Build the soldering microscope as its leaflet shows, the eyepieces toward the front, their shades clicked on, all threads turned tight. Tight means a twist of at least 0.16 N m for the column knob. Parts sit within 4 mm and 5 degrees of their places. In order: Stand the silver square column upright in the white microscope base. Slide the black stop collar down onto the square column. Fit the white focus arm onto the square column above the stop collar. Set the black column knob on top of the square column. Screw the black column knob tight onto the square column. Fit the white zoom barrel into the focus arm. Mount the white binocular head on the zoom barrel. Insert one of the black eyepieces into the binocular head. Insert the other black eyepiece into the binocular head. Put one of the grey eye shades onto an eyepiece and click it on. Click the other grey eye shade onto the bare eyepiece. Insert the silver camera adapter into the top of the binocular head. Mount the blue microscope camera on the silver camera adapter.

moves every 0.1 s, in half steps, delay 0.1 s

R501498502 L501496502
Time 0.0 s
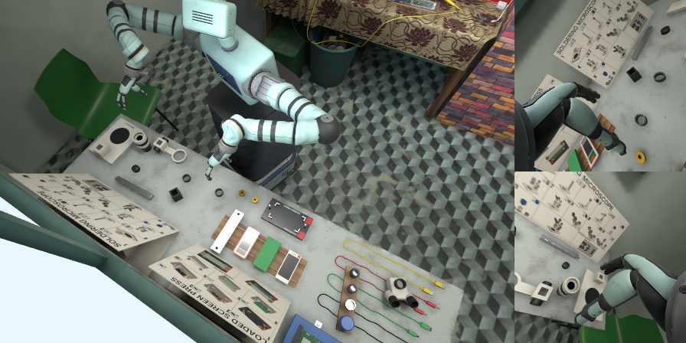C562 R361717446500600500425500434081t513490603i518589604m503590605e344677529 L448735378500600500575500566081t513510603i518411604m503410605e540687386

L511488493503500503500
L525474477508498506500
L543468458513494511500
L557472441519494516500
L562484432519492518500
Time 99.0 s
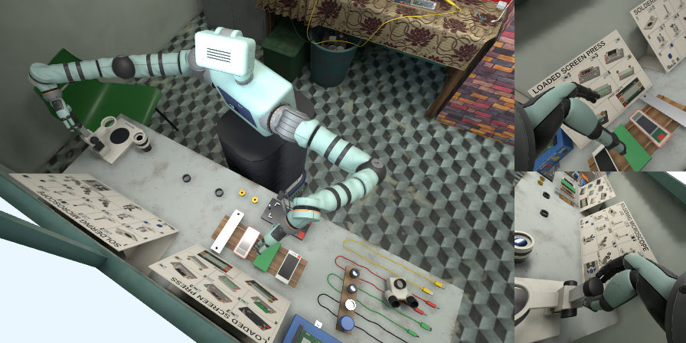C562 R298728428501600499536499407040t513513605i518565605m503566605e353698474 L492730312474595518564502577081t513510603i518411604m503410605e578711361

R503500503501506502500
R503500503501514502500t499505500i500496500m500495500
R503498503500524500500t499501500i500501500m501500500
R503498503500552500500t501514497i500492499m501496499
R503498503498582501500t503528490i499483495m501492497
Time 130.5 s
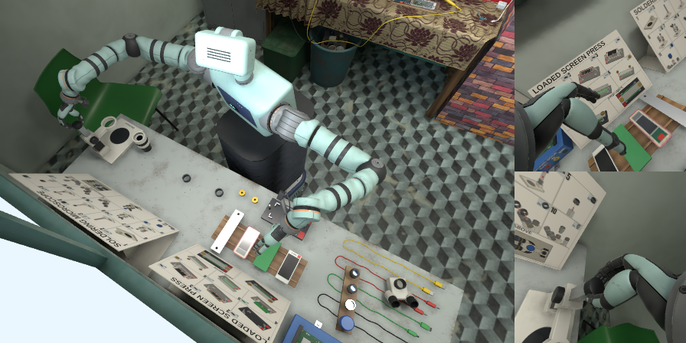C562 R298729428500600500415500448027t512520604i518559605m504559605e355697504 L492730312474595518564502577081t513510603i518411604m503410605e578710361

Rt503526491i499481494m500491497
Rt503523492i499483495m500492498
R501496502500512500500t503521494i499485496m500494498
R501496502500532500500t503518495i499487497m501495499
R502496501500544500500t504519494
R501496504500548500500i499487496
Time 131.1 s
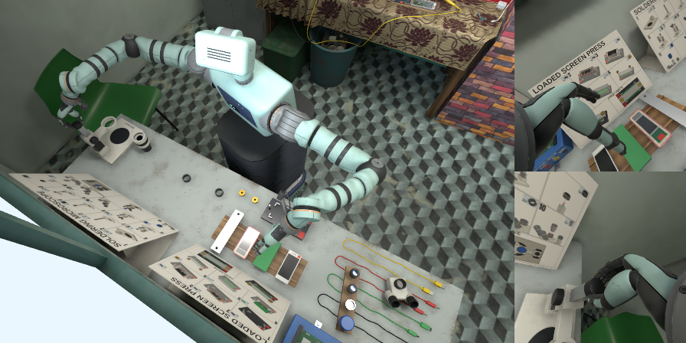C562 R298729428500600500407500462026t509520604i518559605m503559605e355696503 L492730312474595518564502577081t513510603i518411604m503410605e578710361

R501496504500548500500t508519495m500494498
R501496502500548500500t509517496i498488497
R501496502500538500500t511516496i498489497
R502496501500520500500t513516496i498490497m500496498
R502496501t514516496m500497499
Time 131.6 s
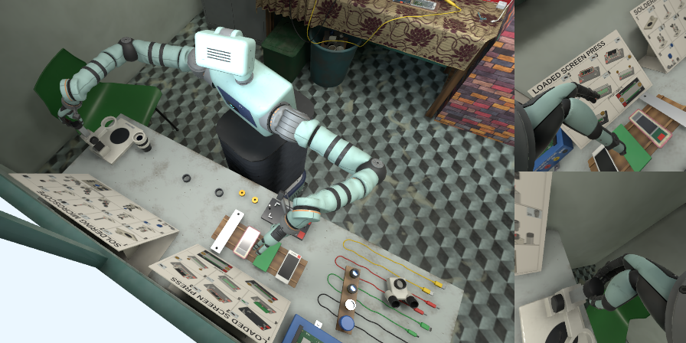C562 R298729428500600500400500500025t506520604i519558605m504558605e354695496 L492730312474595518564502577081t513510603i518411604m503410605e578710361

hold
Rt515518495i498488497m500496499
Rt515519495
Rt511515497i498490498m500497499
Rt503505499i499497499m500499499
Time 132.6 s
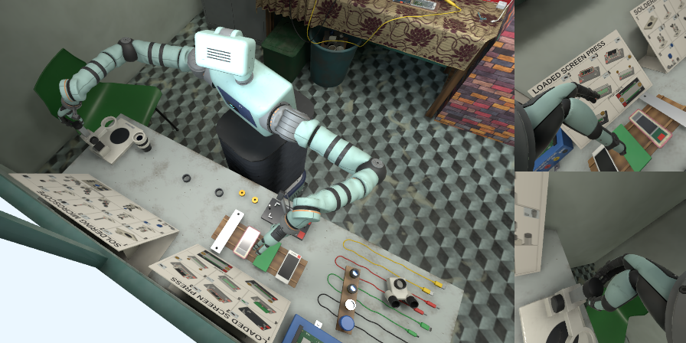C562 R298728428500600500400500501030t507518604i519561605m503560605e354695496 L492730312474595518564502577081t513510603i518411604m503410605e578710361

R502484501t503489500i499511500m500511500
R501476502t504485500i499515500m500515500
R501470504t504483500i499517500m500518500
R503464503t503486500i499513500m500514500
R504448501
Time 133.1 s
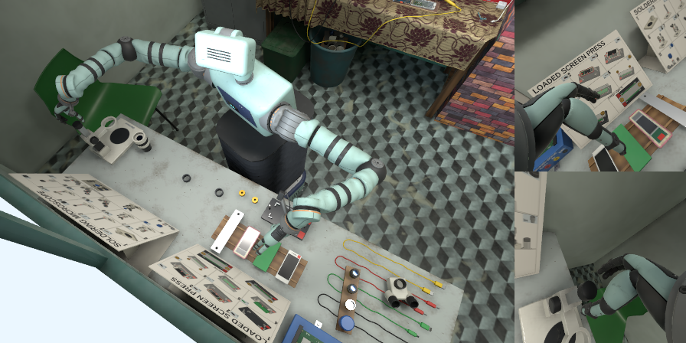C562 R298722428500600500400500502065t511501604i518579606m503579605e354693495 L492730312474595518564502577081t513510603i518411604m503410605e578710361

R507430496500498500500i500503500m500503500
R516410490500494500500
R526396481500488500500
R540396471500482500500
R551406466500474500500
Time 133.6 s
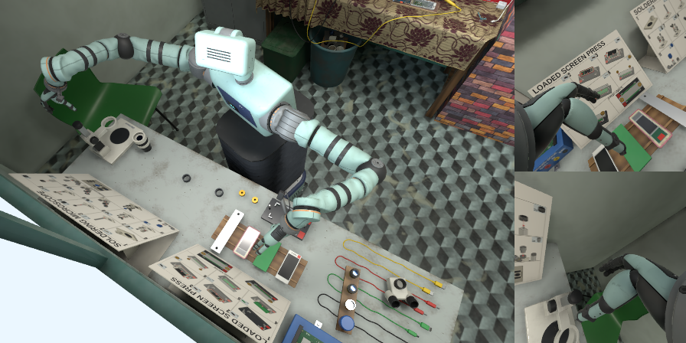C562 R302700424501600499400501495077t512494604i518584605m503584605e355686490 L492730312474595518564502577081t513510603i518411604m503410605e578710361

R558424462500466500500
R560440461500462500500
R557460464499460498500
R554476471499460498500
R552488476499460498500
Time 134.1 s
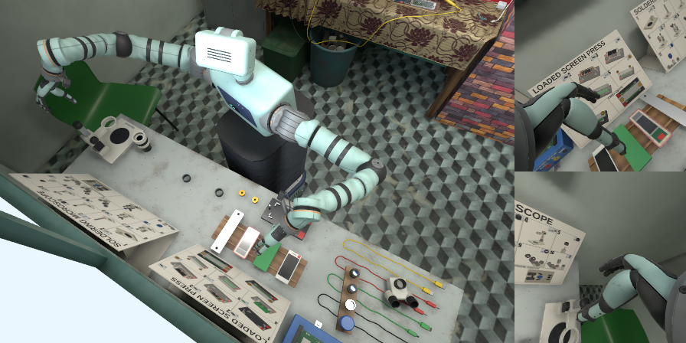C562 R318683413501600500408501461077t512494604i518584605m503584605e356679484 L492730312474595518564502577081t513510603i518411604m503410605e578710361

R547498481499460498500
R543506484499458498500
R541512489499458498500
R538518494498460499500
R536524497497460497500
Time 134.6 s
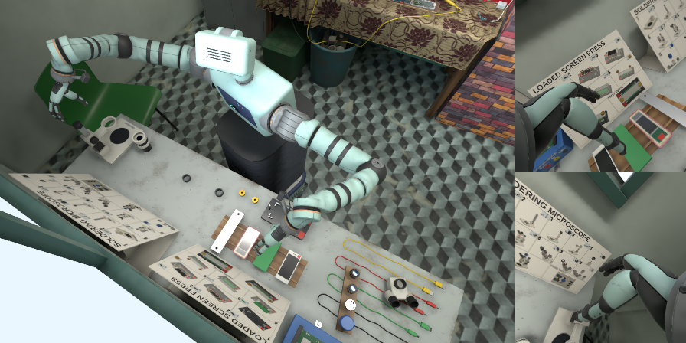C562 R331685408501600501430501429077t512494604i518584605m503584605e356682485 L492730312474595518564502577081t513510603i518411604m503410605e578710361

R533528501499460496500
R530532504499458498500
R529538509499458498500
R526542512499460498500
R523546517499460498500
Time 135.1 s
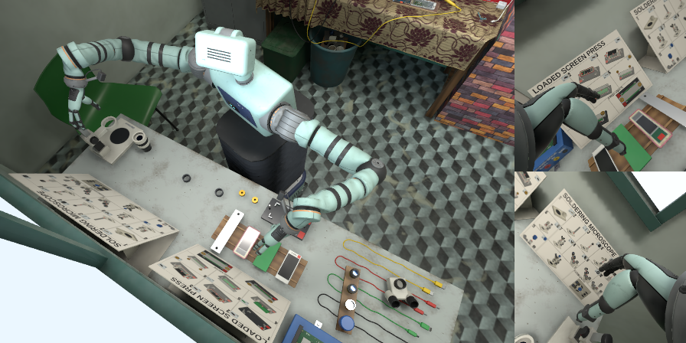C562 R340694408502600501463501407077t512494604i518584605m503584605e354689490 L492730312474595518564502577081t513510603i518411604m503410605e578710361

R522552519499460498500
R520556522498460499500
R517558526498458501500
R516562531500458500500
R515568533501460498500
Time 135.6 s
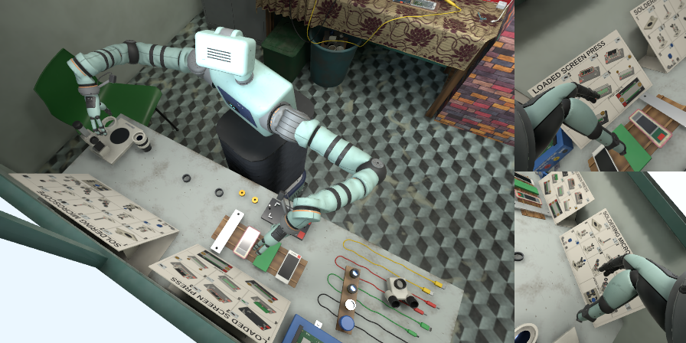C562 R345710413501600500502500400077t512494604i518584605m503584605e354700498 L492730312474595518564502577081t513510603i518411604m503410605e578710361

R512576538500460500500
R509580543500458500500
R507586548500460500500
R503590551500462500500
R503588549502464499500
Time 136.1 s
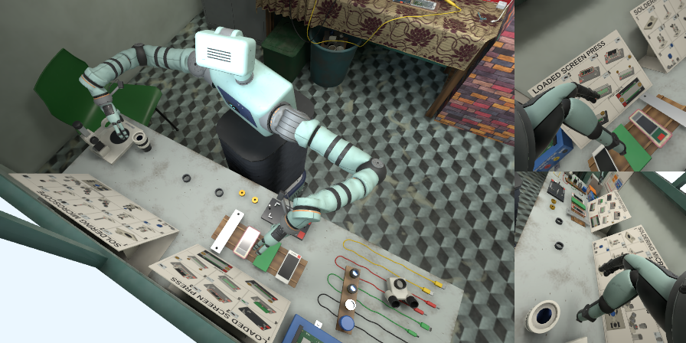C562 R348733425501600499540499408077t512494604i518584605m503584605e356713509 L492730312474595518564502577081t513510603i518411604m503410605e578710361

R502582545502470501500
R499570535501478502500
R499556527500484500500
R501538518502490499500
R501522510502496501500
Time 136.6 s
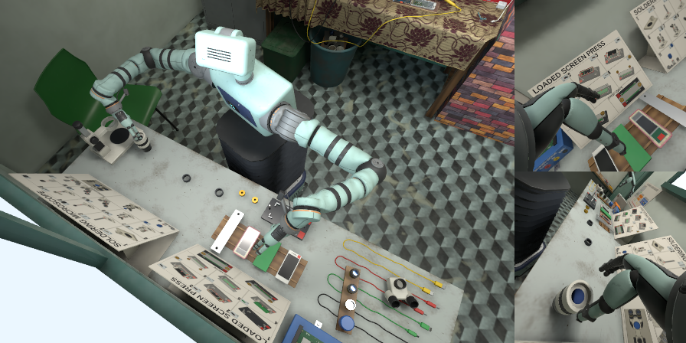C562 R348753434501600500560499420077t512494604i518584605m503584605e361723516 L492730312474595518564502577081t513510603i518411604m503410605e578710361

R499510504
R501502502500500500500
hold
hold
R501506502
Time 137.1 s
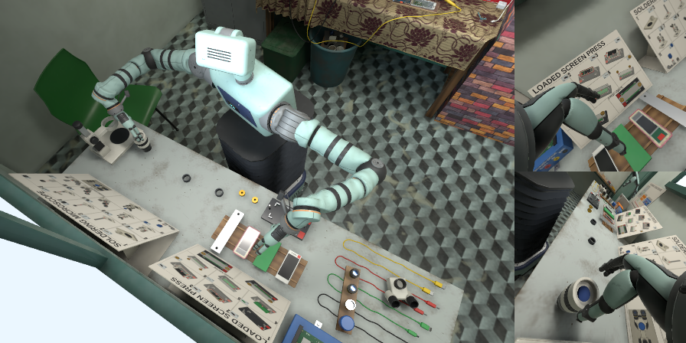C562 R348755435501600500561500421077t512494604i518584605m503584605e361725516 L492730312474595518564502577081t513510603i518411604m503410605e578710361

R501516502
R501522502
R501524502
R501522504
R502518501
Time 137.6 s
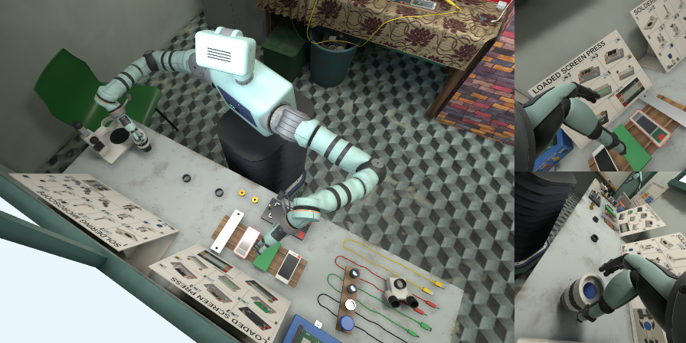C562 R348761435501600500561500421077t512494604i518584605m503584605e362728516 L492730312474595518564502577081t513510603i518411604m503410605e578710361

R502512501
R501506502
R501502502
hold
hold
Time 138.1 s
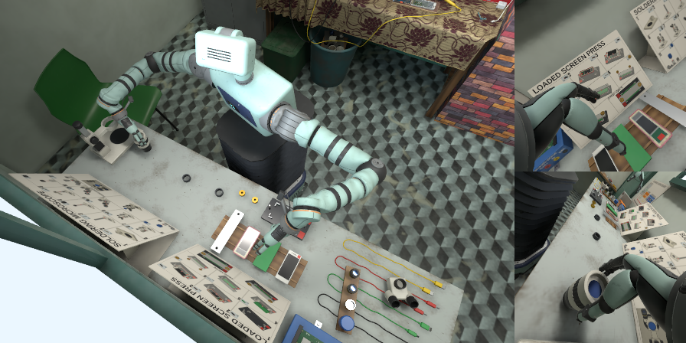C562 R348764435501600500561500421077t512494604i518584605m503584605e363730516 L492730312474595518564502577081t513510603i518411604m503410605e578710361

hold
Rt503515500i500494500m500487500
Rt504522500i500489501m500482500
Ri500488501
Rt502513500i500488500m500491500
Rt502519499i500491499m500486499
Rt502526497i500490499m501485499
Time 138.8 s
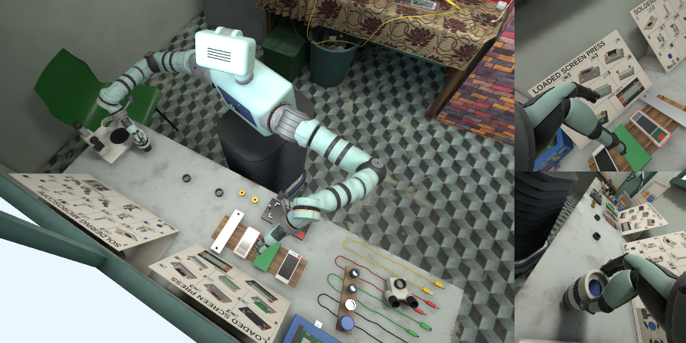C562 R348764435501600500561500421053t516507605i518573606m503572605e363730516 L492730312474595518564502577081t513510603i518411604m503410605e578710361

Rt502527497i500487499m501487499
Ri499483498
Rt500526496i499481497
hold
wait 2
R501486502
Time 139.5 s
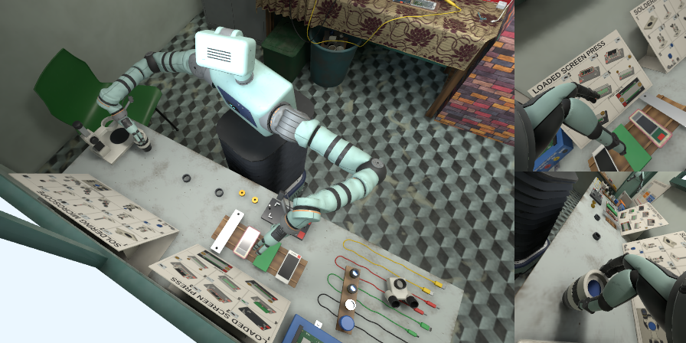C562 R348764435501600500561500421051t517507605i518570606m503570607e363730516 L492730312474595518564502577081t513510603i518411604m503410605e578710361

R501474502
R501458502499504502500
R498444501499508502500
R492434500497518505500
R486430502495526505500
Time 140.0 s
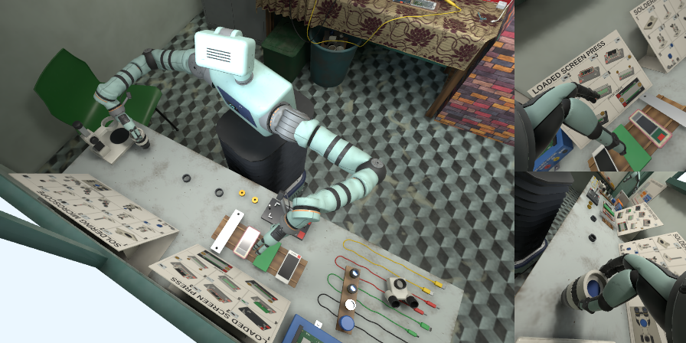C562 R347758435500600500559500419051t517506605i518570605m503570607e362725517 L492730312474595518564502577081t513510603i518411604m503410605e578710361

R479428506495530503500
R470430510497534503500
R460432515497534503500e501462510
R454432521498534501500e503466510
R447434527498534499500e502462508
